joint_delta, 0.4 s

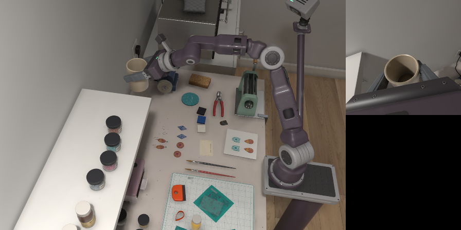R joints 54 36 57 74 132 -31 23, 701 -173 481, 81 -18 -56, -22 -98 0, 73. Camera 428 708 1304, 9 -65 -76, -99 -16 2

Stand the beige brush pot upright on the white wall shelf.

R493441567425567381446490
